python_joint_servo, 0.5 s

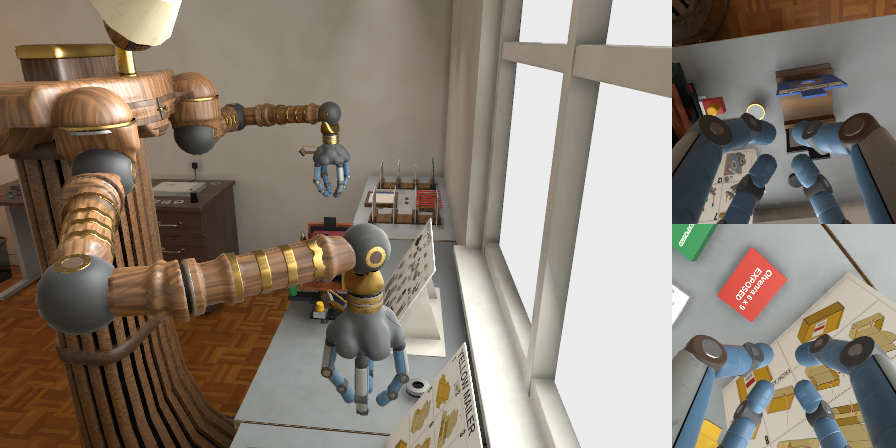R joints 69 82 -90 100 81 -92 32, 657 -459 240, 0 0 -100, 100 -1 0, 36, tips 0 -28 179, 28 0 179, 0 28 179, -28 0 179. L joints 100 88 -86 124 90 -94 -29, 446 560 315, 1 0 -100, -60 80 -1, 29, tips 0 25 179, 24 0 179, 0 -24 179, -24 0 178. Torso joints 384. Base. Camera 724 -1199 835, -14 93 -34, 99 14 -2
right.servo_j([1.201, 1.424, -1.562, 1.750, 1.422, -1.601, 0.552])
right.gripper.move(0.036)
right.move_thumb(0.000, -0.028, 0.179)
right.move_index(0.028, 0.000, 0.179)
right.move_middle(0.000, 0.028, 0.179)
right.move_ring(-0.028, 0.000, 0.179)
left.servo_j([1.742, 1.531, -1.503, 2.161, 1.567, -1.634, -0.507])
left.gripper.move(0.029)
left.move_thumb(0.000, 0.025, 0.179)
left.move_index(0.024, 0.000, 0.179)
left.move_middle(0.000, -0.024, 0.179)
left.move_ring(-0.024, 0.000, 0.178)
torso.move(0.384)
base.move(0.000, 0.000, 0.000)

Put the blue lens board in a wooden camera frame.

right.servo_j([1.200, 1.432, -1.553, 1.752, 1.432, -1.609, 0.554])
right.move_index(0.029, 0.000, 0.179)
left.servo_j([1.776, 1.505, -1.570, 2.073, 1.509, -1.594, -0.511])
left.move_thumb(0.000, 0.025, 0.178)
left.move_index(0.025, 0.000, 0.179)
left.move_middle(0.000, -0.025, 0.179)
left.move_ring(-0.025, 0.000, 0.179)
torso.move(0.376)
